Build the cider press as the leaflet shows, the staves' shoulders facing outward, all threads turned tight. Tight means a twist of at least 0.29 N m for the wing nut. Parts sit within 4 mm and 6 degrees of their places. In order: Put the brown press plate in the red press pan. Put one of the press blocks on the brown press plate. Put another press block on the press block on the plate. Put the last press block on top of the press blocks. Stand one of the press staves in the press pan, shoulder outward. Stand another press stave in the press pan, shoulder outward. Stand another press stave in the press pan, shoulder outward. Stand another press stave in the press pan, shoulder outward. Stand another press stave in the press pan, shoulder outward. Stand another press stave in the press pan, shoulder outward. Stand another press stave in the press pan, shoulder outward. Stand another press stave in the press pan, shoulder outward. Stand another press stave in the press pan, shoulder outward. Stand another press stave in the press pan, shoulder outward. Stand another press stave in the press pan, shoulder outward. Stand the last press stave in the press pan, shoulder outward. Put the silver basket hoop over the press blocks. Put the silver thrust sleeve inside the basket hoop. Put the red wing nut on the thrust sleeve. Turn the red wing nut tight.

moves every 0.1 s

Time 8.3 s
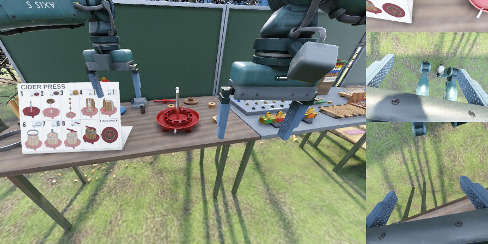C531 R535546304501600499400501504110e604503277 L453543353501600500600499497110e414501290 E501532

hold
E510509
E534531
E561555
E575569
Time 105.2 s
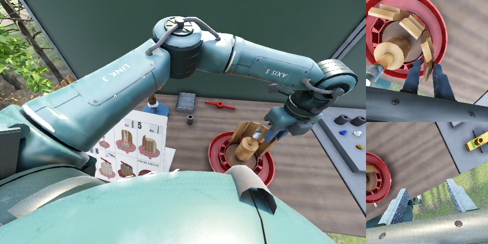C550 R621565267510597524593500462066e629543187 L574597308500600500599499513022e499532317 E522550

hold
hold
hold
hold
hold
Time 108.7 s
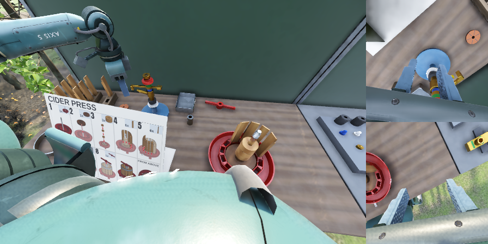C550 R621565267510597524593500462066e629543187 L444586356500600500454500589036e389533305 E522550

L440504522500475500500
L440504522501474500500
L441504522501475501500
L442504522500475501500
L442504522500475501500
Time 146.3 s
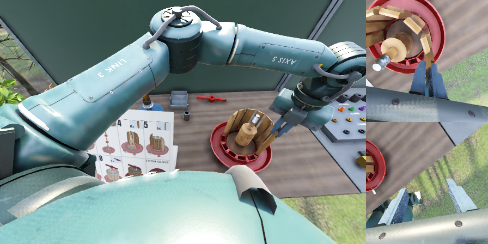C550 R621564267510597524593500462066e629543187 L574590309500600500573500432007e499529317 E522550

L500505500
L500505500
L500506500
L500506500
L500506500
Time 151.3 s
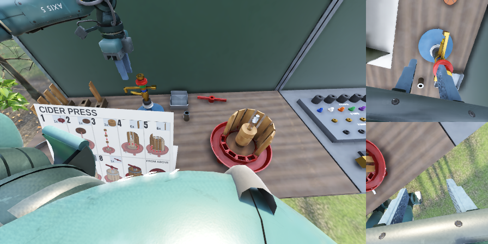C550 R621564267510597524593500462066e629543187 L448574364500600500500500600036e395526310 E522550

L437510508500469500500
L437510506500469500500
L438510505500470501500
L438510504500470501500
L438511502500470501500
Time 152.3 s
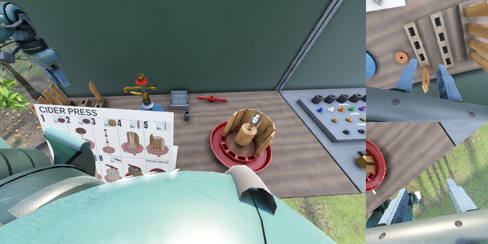C550 R621564267510597524593500462066e629543187 L378585367501600500408501539036e381540293 E522550

L439511494500472501500
L441511493500473501500
L451513494500477501500
L462516495500483501500
L479514498501491501500
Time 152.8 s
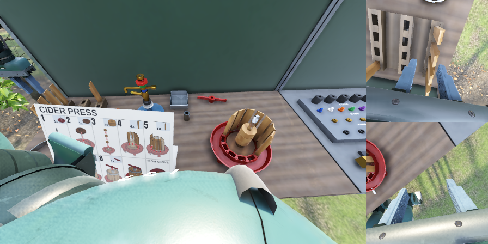C550 R621564267510597524593500462066e629543187 L350592364501600499400501493036e384539297 E522550

L491510500501496501500
L498505501500499501500
L500502501
hold
hold
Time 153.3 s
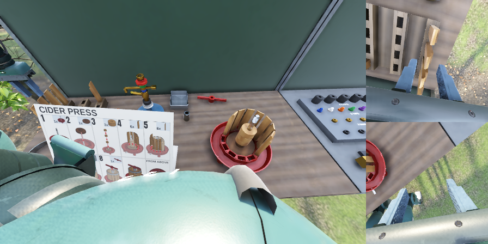C550 R621565267510597524593500462066e629543187 L347595364500600500401500490036e384540298 E522550

L500505500
L500512500
L499518500
L499520501500500500484
L500517501
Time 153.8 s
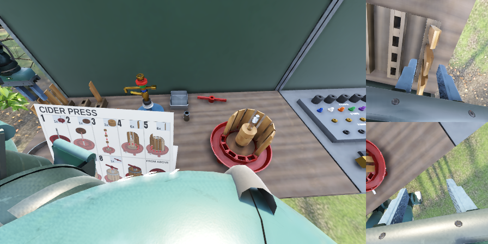C550 R621564267510597524593500462066e629543187 L347602364500600500401500490032e385541299 E522550

L500511500500500500468
L500505500
hold
hold
hold
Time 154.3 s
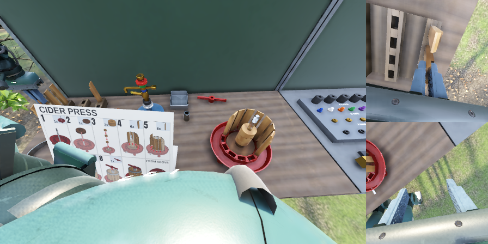C550 R621565267510597524593500462066e629543187 L347605364500600500401500490007e385542300 E522550

L500495500
L500488500
L500478500
L501470500
L508467501500504500500
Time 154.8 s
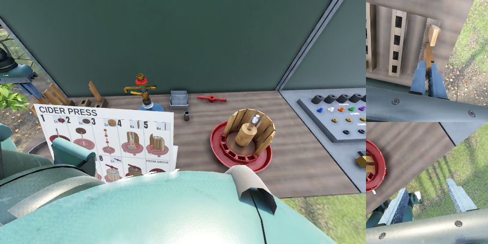C550 R621564267510597524593500462066e629543187 L347596364500600500401500490007e384540299 E522550

L517468502500509500500
L532471505500517500500
L546475506500524500500
L554476506500529500500
L558477505499531499500
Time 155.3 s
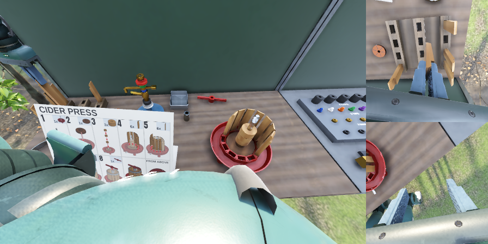C550 R621564267510597524593500462066e629543187 L367581366499600501404499526007e381540293 E522550

L559478504499531499500
L561477503499533499500
L561477502499533499500
L561478501499533499500
L562478499500534499500e510485514
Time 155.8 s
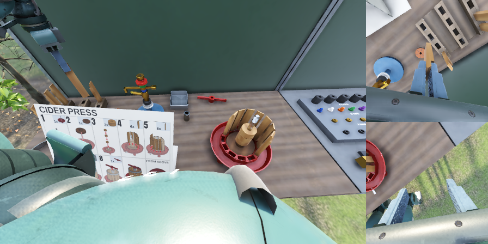C550 R621564267510597524593500462066e629543187 L399568367499600500436500577007e384537297 E522550

L560478498500533499500
L560477496500533499500
L560480495499534500500
L560483494499534500500
L561486492499535499500
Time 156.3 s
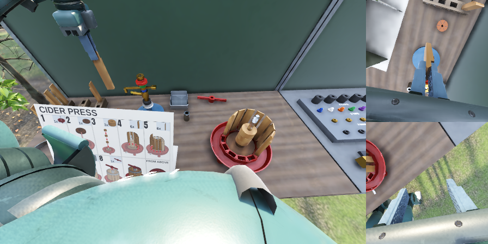C550 R621565267510597524593500462066e629543187 L432557364499600500496500600007e392528307 E522550

L561491490500535499500
L562495488500535500500e524484519
L563498486500536500500e527483519
L562499485499536500500e529486519
L560499483499536499500e532489520
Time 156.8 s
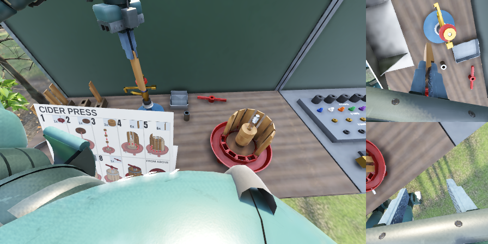C550 R621564267510597524593500462066e629543187 L466554357499600500560501580007e406520318 E522550

L560499482500536499500e535489519
L561500480500536499500e538489518
L560499478500535500500e541490516
L559499476500535500500e544491514
L558499475500536500500
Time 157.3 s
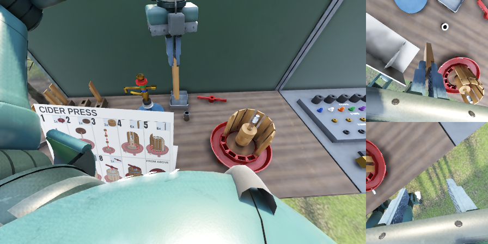C550 R621564267510597524593500462066e629543187 L499553345499600500597501524007e428514327 E522550

L557499474500535500500
L557499472500535499500
L556499471499535499500
L555499470500535500500e552496498
L554500468500534500500e552496494
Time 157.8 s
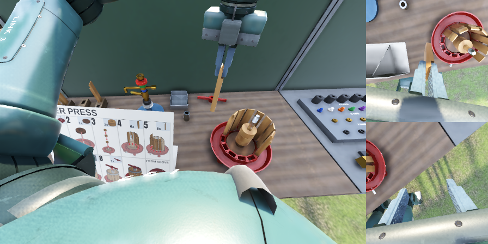C550 R621564267510597524593500462066e629543187 L530553329499600500590501457007e456512329 E522550

L554499466500534500500e553498490
L552499466500534500500
L552500465500534499500
L548505466500531499500
L541512470500527500500
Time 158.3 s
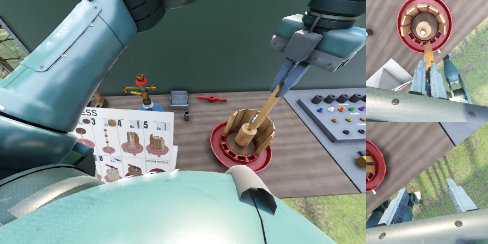C550 R621565267510597524593500462066e629543187 L559554309500600500547500412007e485513321 E522550

L527527480500519500500
L515543490500511499500
L505554498500505499500
L501556501
L499549502
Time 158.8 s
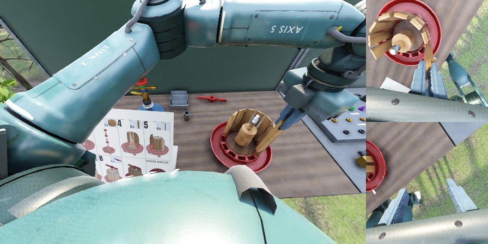C550 R621565267510597524593500462066e629543187 L567577304500600500529500404007e493525320 E522550

L499539502
L499525501e500509502
L499513501
L500505501
hold
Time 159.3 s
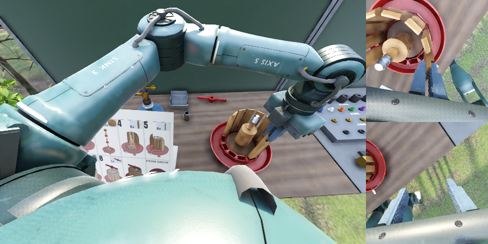C550 R621565267510597524593500462066e629543187 L566590305500600500529500404007e493531322 E522550

hold
hold
L500500499
L500501499
L500503499
L500503499
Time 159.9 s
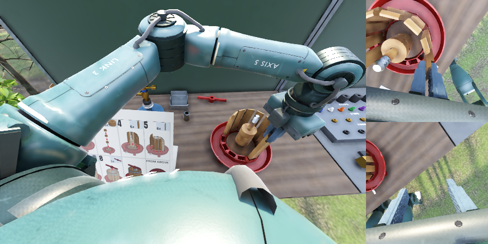C550 R621565267510597524593500462066e629543187 L567591304500600500529500404007e493531322 E522550

L500504500
L500505500
L500505500
L500505500
L500506500
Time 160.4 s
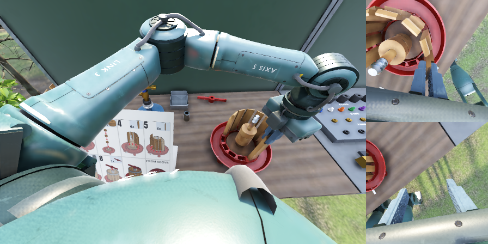C550 R621565267510597524593500462066e629543187 L567593304500600500529500404007e493532322 E522550

L500506500
L500506500
L500505500
L500505500
L500505500
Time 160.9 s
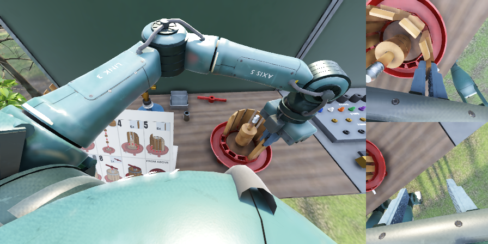C550 R621565267510597524593500462066e629543187 L567596304500600500529500404007e494534322 E522550

L500505500500500500515
hold
L500501500
hold
hold
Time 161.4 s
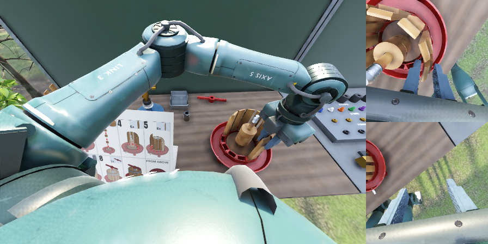C550 R621565267510597524593500462066e629543187 L567597304500600500529500404022e494535322 E522550

hold
hold
hold
hold
hold
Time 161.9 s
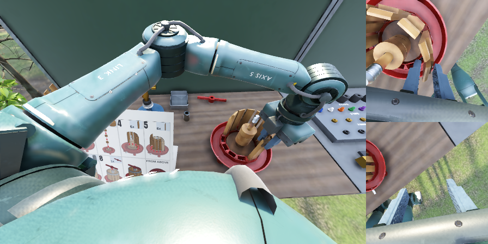C550 R621565267510597524593500462066e629543187 L567597304500600500529500404022e494535322 E522550

hold
hold
hold
hold
L500495500
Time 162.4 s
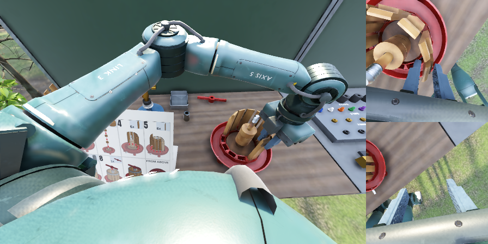C550 R621565267510597524593500462066e629543187 L567597304500600500529500404022e494535322 E522550

L500488500
L499479501500499500500
L495471503500498500514
L485469508500495500500
L473472513500491500500
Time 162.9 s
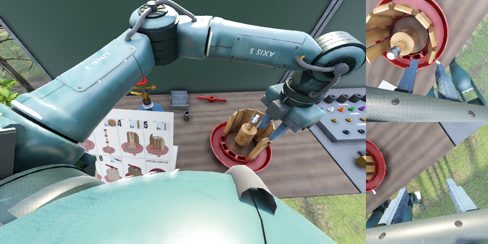C550 R621565267510597524593500462066e629543187 L562584307500600500534500406035e490528323 E522550

L460480519500487500500
L451487524500484500500
L446493527500482500500
L445496527499481501500e444495512
L445498527499481501500e444495507
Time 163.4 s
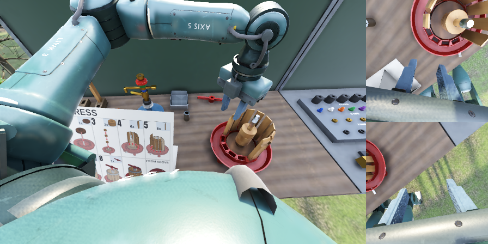C550 R621564267510597524593500462066e629543187 L534578320500600500562500422036e463524332 E522550

L444498528500481500500
L444498528500481500500
L444498527500481501500
L444497527500481501500
L445497527500482501500e450503487
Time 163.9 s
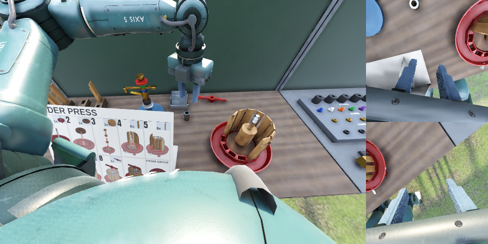C550 R621564267510597524593500462066e629543187 L504577336501600500586500449036e431525331 E522550

L444497527500481501500e453503484
L445498527500481501500e456506482
L446498527500482500500e460507480
L444497528500482500500e464506479
L444497527500481501500
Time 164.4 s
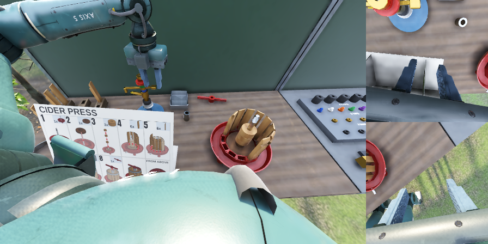C550 R621564267510597524593500462066e629543187 L474575351500600500598500482036e407528321 E522550

L445497527500481501500
L445498527500481501500
L445500527500482500500
L445504527500485500500
L446508526501489501500
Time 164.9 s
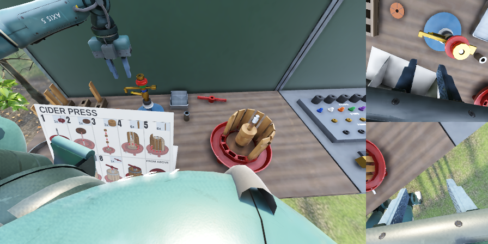C550 R621565267510597524593500462066e629543187 L443576366501600500599499515036e395533311 E522550

L448512526500493501500
L448515526500497501500
L447518526e497501496
L448518525
L449517525
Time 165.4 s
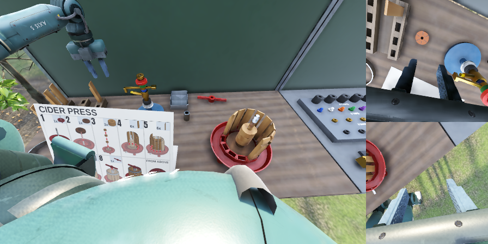C550 R621564267510597524593500462066e629543187 L414584381500600500598500520036e392535309 E522550

L454516523
L466512518
L479507512
L491503507
hold
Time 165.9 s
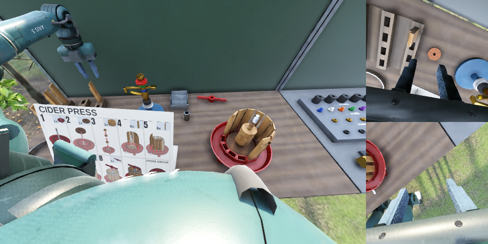C550 R621564267510597524593500462066e629543187 L401589388500600500598500519036e395536312 E522550

hold
hold
L500500500 B500501500
B497505498
B493511493
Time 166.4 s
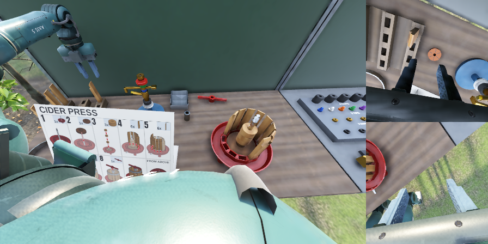C550 R621564267510597524593500462066e629543187 L400589388500600500598500519036e395536312 E522550

B489519489
B485526486
B483530484
B482531483
B483529483
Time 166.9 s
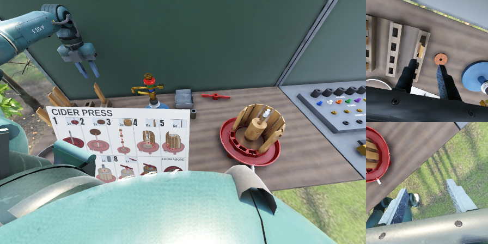C550 R621564267510597524593500462066e631543188 L401589388500600501598500519036e397536312 E522550

B485525485
B489520489
B493512493
hold
hold
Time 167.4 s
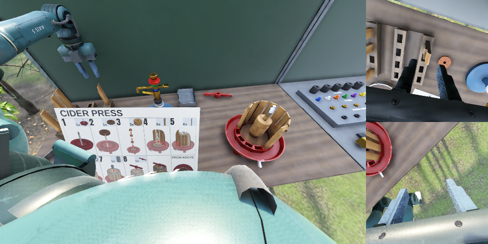C550 R621564267510597524593500462066e629543187 L401589388500600501598500519036e395536312 E522550

hold
hold
hold
hold
L500501500
L500506500
